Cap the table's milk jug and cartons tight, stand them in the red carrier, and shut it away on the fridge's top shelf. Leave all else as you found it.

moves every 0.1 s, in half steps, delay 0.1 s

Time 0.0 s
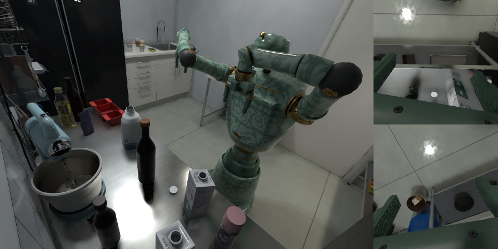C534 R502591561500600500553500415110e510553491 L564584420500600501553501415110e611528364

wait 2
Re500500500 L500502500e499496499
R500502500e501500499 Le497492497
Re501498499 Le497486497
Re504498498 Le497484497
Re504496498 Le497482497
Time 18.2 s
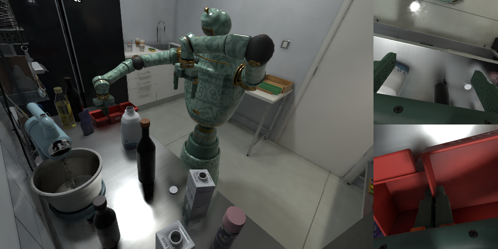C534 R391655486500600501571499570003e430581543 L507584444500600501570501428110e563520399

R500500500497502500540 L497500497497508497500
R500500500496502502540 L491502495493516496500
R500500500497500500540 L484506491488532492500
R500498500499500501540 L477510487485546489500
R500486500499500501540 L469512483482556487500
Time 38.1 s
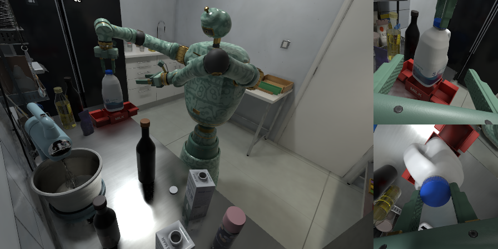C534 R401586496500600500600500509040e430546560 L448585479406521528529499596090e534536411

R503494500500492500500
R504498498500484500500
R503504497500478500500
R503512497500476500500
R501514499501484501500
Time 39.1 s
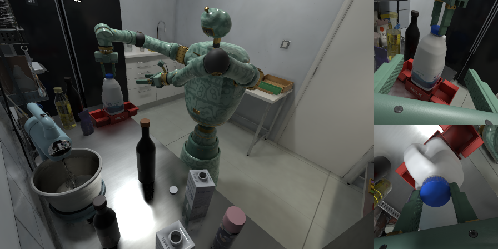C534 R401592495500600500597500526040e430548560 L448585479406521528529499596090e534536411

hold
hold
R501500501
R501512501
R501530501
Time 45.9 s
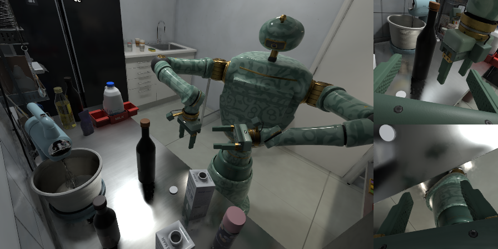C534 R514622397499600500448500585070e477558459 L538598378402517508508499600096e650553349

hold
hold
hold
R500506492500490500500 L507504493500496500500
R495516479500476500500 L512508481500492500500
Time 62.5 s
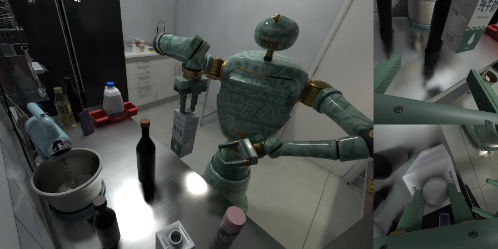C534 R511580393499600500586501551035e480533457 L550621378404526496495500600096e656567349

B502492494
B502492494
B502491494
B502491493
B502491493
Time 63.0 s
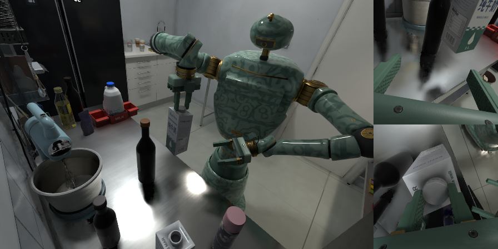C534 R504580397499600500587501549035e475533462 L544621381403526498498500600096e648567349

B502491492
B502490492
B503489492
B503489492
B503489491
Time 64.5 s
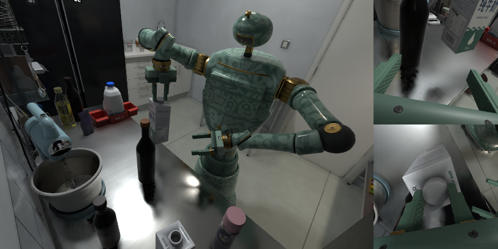C534 R482580412499600500591501541035e459533480 L519621393404526507507500600096e620567351

B503490492
B503490492
B502490492
B502491493
B502492493
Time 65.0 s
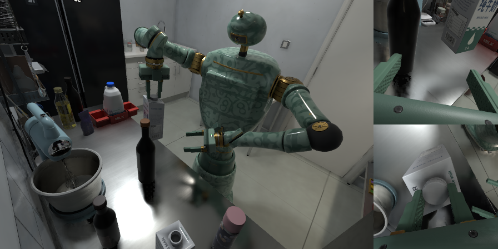C534 R475580417499600500592501538035e454533486 L512621397404526510510500600096e612567352

B502492494
B502492494
B502492494
B501493494
B501494495
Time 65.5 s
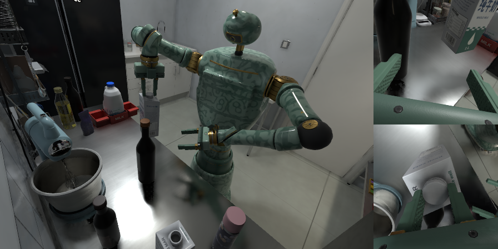C534 R469580421499600500593501536035e450533490 L506621400404526512512500599096e605567353

B501494496
B502495496
B501495497
B501496497
B501497498
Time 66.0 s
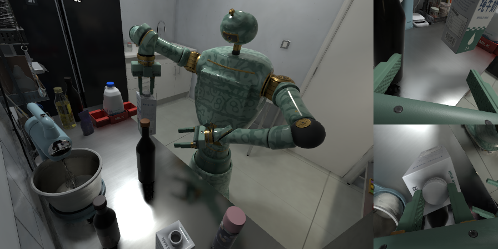C534 R467580423499600500594501535035e448533492 L503621402404526513513500599096e602567354

B501498498
hold
B500499499
hold
hold
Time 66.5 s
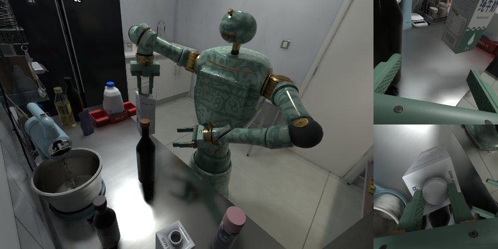C534 R465580424499600500594501534035e447533494 L502621403404526513514500599096e600567354

B500499499
B500498498
B501497498
B501496497
B501496497
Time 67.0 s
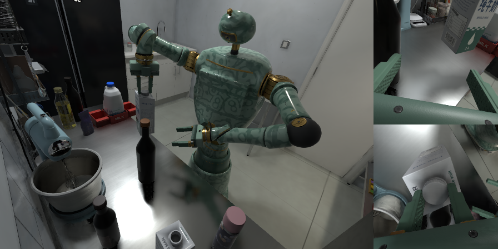C534 R464580425499600500594501534035e447533495 L501621404404526514514500599096e599567355

B501495496
B501494496
B501494495
B502494495
B502493494
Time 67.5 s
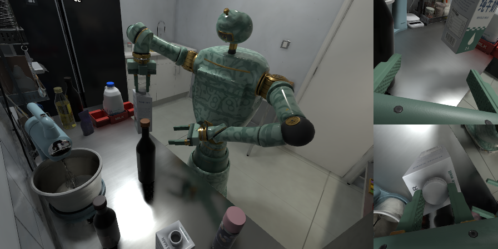C534 R461580429499600500595501532035e444533499 L497621406405526515516500599096e593567356

B502492494
B502491493
B502491493
B502491493
B502490493
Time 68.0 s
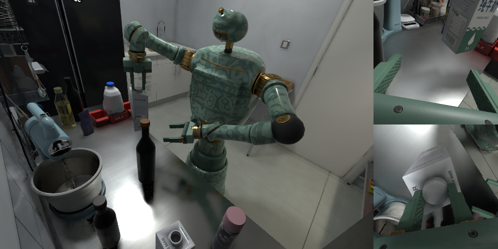C534 R456580433499600500595501530035e441533503 L491621410405526518518500598096e587567357

B503489492
B503490492
B503489491
B502489491
B502489491
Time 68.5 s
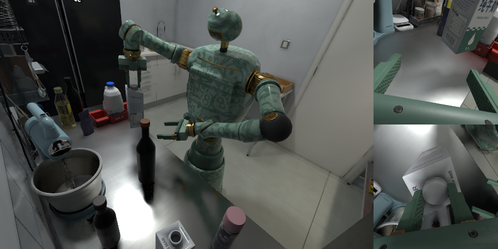C534 R449580440499600500596501527035e436533510 L483621415406526521521500598096e577567360

B502489492
B503489492
B503489492
B503489491
B502489491
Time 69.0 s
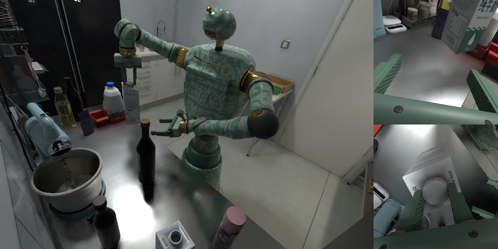C534 R442580446499600500597501524035e431533517 L476621421406526524524500597096e568567362

B502489491
B502489492
B503490492
B503490492
B502491493
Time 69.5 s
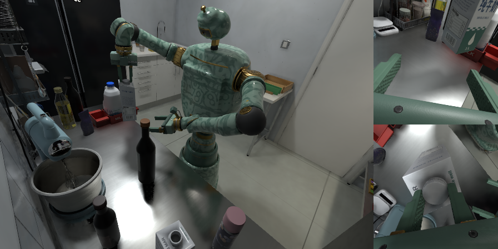C534 R436580453499600500598501521035e427533524 L469621427407526526527500596096e559567365

B502491493
B502492493
B502492494
B502492494
B502493495
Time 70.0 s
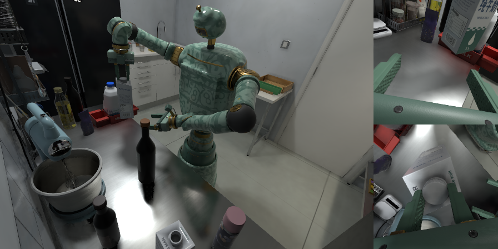C534 R432580458499600500598501519035e425533529 L464621431408526528529500596096e554567367

B501494495
B501494496
B501495496
B501496497
B501496497
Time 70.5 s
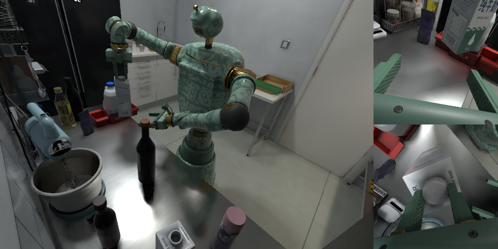C534 R428580462499600500598501517035e423533533 L460621434408526530531500595096e548567369

B501497498
B500498498
hold
hold
hold
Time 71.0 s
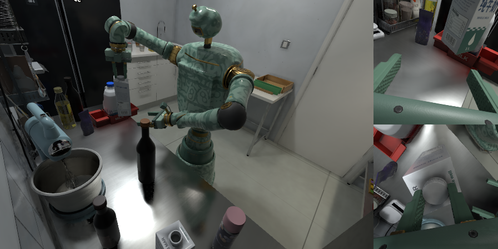C534 R428580463499600500599501517035e422533535 L459621435408526530531500595096e547567370

hold
R489492501500496500500 L493496505500502500500
R472492501500490500500 L482492508500504500500
R439492502500480500500 L461486516500508503500
R412492502500472500500 L443480521500512503500
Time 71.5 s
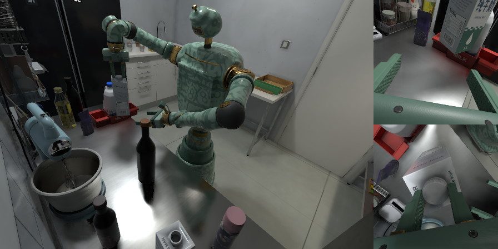C534 R421580463500600500597500524035e422533535 L455620437409525533534500594096e544567371

R393492503499468501500 L426476528500516503500
R387492503500466503500 L418472531502520504500
R381490506500464503500 L414470533502520504500
R386490513500466503500 L415470531502520504500e451514531
R393492535500474503500 L422472532502518504500e459528530
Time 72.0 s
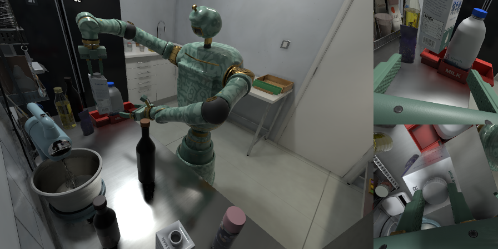C534 R395580464501600500587499550035e422533531 L436614444414523546548500588096e534567376

R409500556500482503500 L435476527500516503500e470548527
R446530557501490501500 L456482519500510503500e485550519
R482556546 L475490510501506501500
R506556527 L490494502
R509534514 L499496499
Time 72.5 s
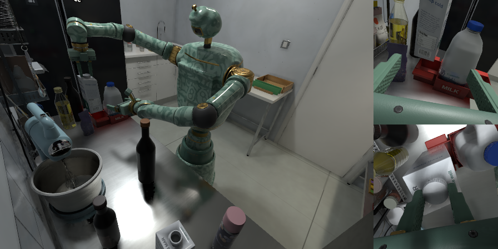C534 R379590476500600500581500559035e420539536 L422610449420521556557500582096e527578383

R507510504
R506498503
hold
hold
hold
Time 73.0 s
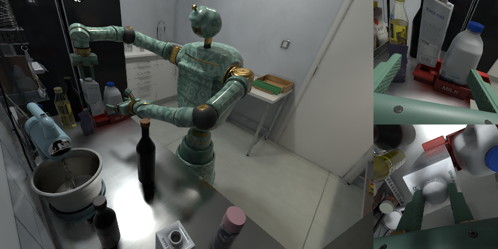C534 R380593477500600500581500559035e420540537 L422610448419521555557500582096e527578383

hold
R503490500 L504498501
hold
hold
hold
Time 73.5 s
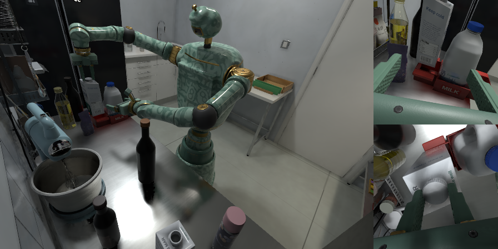C534 R380592476500600500581500559035e420540537 L423610449419521555557500582096e527578383

R510494501
R517498505500498500500
R522504506
R519510506500498500500
R513514504
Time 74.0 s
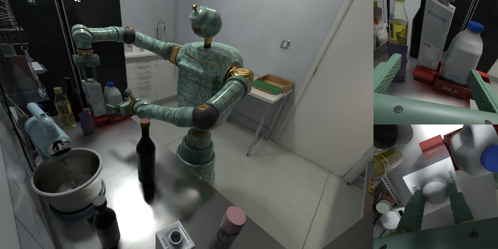C534 R382594477500600500580500560035e420541539 L423610449419521555557500582096e527578383

R506514503
R504510501
R501504501
hold
hold
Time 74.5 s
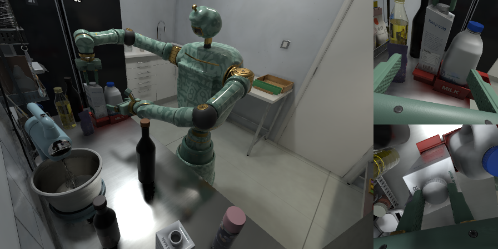C534 R383599477500600500580500560035e419543540 L423610449419521555557500582096e527578383

hold
R504500501
R504510501
R504530501
R501542501
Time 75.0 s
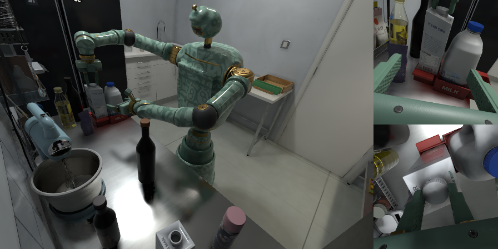C534 R383601477500600500580500560035e419544541 L423610449419521555557500582096e527578383

R501542501
R503530500
R503516500
R504504501
hold
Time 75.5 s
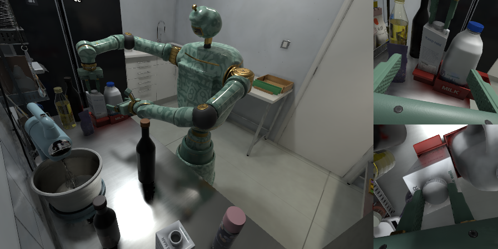C534 R383610478500600500580500560035e418549541 L423610449419521555557500582096e527578383

hold
hold
R500494500
hold
hold
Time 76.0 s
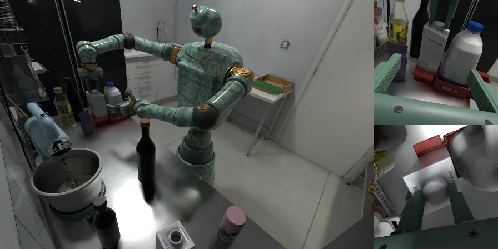C534 R383610478500600500580500560035e418549541 L423610449419521555557500582096e527578383

R503494500
hold
R501492501
hold
hold
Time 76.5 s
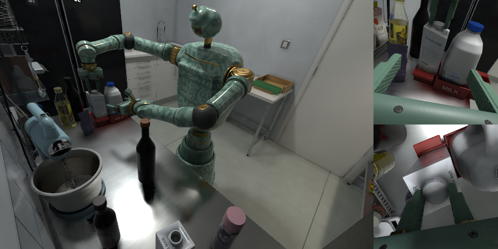C534 R383610478500600500580500560035e418549541 L423610448419521555557500582096e527578383

R503492500
R503498500500500500535 L504496498
R503502500 L504490490503494500500
R504506501501500499500 L506480476507486501500
L509464451514474499500
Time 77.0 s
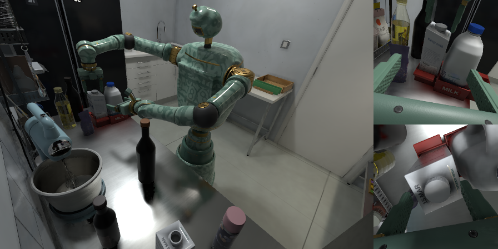C534 R383610477500600500580500560070e418549541 L423608447418520554554499584096e527576382

R501500501 L510448426521464500500
R503478500 L515436409526458502500
R503458500 L518430400529452504500
R501444501 L520428397527450506500
R501448501 L523434394524448506500
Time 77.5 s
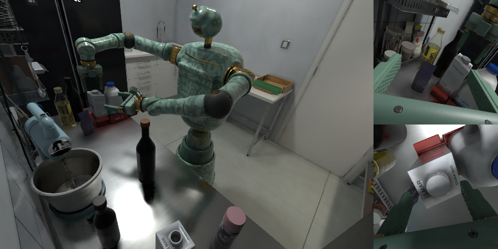C534 R384604477501600500580499560070e419546541 L427592423402509520518478596096e536559374

R501468501 L529446391519444503500
R501488501 L538460386511440499500e533472487
L548480381505436491500e528472490
L556492381502432483500e522474493
L562506386502432477500e514482496
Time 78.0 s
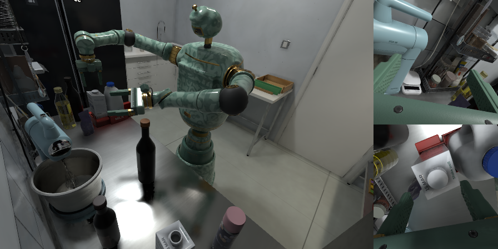C534 R384600478501600500580499560070e419544541 L438584393406513468466470589096e545553371

R500498500 L567512388503432473500e506486500
L570518390504432471500e499490501
L570516393509434473500
L573516393513434474500
L574516394516432477500
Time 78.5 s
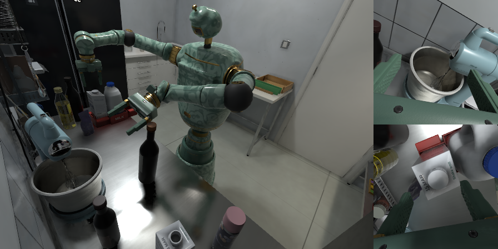C534 R383600478501600500580499560070e419544540 L454587367440533427420479557096e546550371

L575516396519432479500
L574516400522434482500e489488506
L574514403525434485500
L574514403528434487500
L574516403529434491500
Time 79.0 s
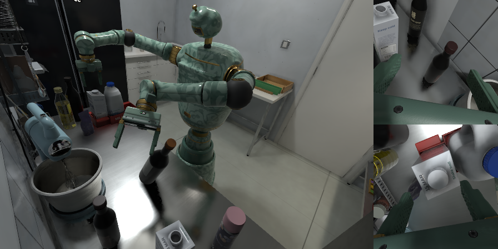C534 R384600478500600500580499560070e419544541 L475592338501557418401492493096e545548372

L572516409528436496500
L565514416525442499500
L557512425523448502500
L543510444517460505500
L527506468510474504500
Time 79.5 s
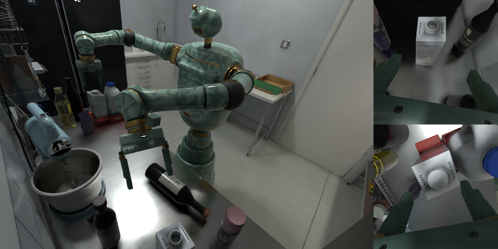C534 R384600477500600500580499560070e419544541 L491595319536571440414500449096e541550373

L511502485
L504500496501496501500
hold
hold
hold
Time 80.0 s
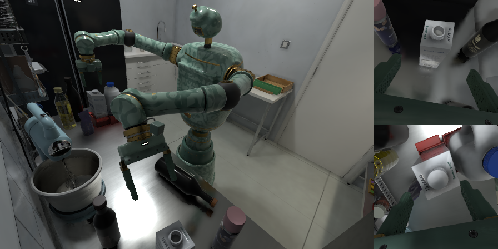C534 R384600477501600500580499560070e419544541 L493596316539574446419501442096e538552374

hold
L500500500
R499500501 L499500499
hold
hold
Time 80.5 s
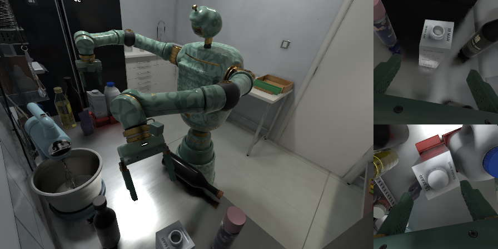C534 R383600478501600500580499560070e419544540 L493596316539574445418501442096e538552374

hold
hold
hold
hold
hold
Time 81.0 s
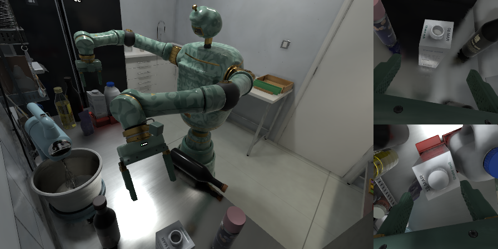C534 R383600478501600500580499560070e419544540 L493596316539574445418501442096e538552374

hold
hold
hold
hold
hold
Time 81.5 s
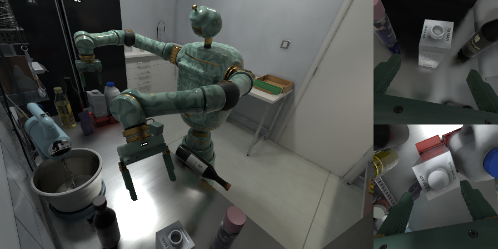C534 R383600478501600500580499560070e419544540 L493596316539574445418501442096e538552374

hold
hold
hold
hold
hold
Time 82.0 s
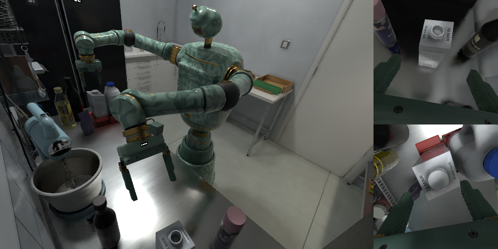C534 R383600478501600500580499560070e419544540 L493596316539574445418501442096e538552374

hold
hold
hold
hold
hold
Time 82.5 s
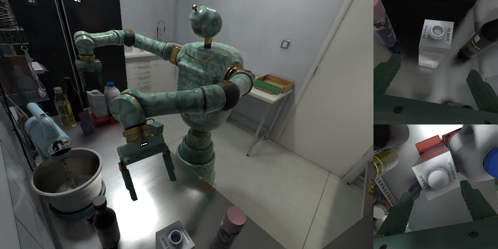C534 R383600478501600500580499560070e419544540 L493596316539574445418501442096e538552374

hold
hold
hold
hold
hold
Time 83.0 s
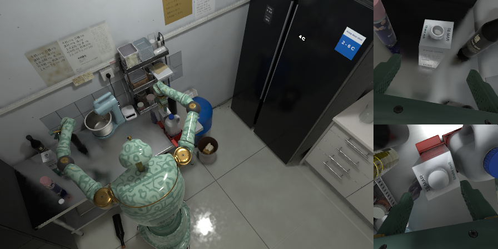C556 R438876545500600499546499411070e494820499 L260872465439574471457501590096e310827410

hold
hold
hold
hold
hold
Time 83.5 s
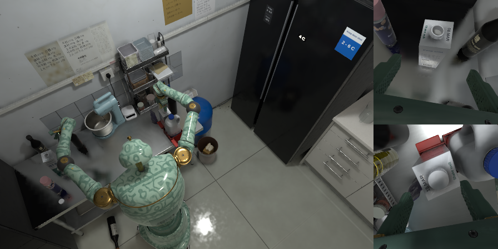C556 R438876545500600499546499411070e494820499 L260872465439574471457501590096e310827410

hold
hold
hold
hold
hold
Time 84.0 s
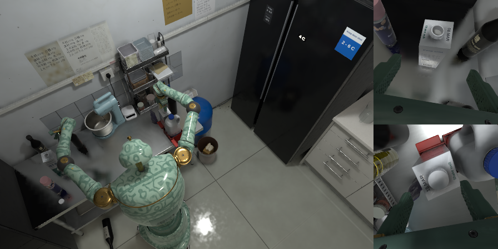C556 R438876545500600499546499411070e494820499 L260872465439574471457501590096e310827410

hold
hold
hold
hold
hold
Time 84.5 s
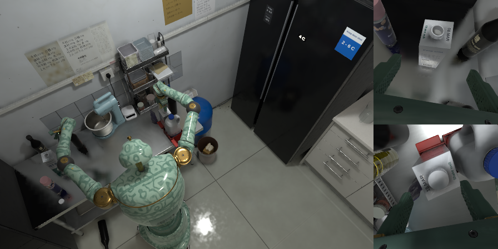C556 R438876545500600499546499411070e494820499 L260872465439574471457501590096e310827410

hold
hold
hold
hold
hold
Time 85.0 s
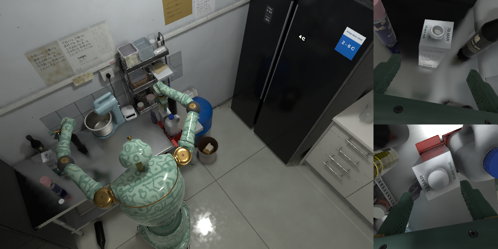C556 R438876545500600499546499411070e494820499 L260872465439574471457501590096e310827410

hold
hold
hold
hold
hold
